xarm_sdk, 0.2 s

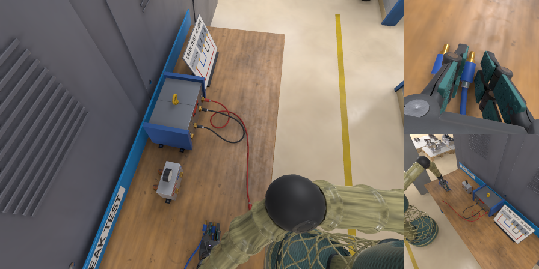R 693 5 31, 11 -69 -71, -99 -16 0, 22. Base. Camera 669 46 1066, 20 -40 -89, -94 -33 -6
arm.set_servo_cartesian([693.0, 4.9, 30.6, -180.0, -44.5, -81.0])
arm.set_gripper_position(164)
base.move(0.0, 0.0, 0.0)

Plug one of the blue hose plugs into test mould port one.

arm.set_servo_cartesian([693.1, 4.8, 28.2, -180.1, -44.3, -80.9])
arm.set_gripper_position(0)
base.move(0.1, 0.0, 0.0)
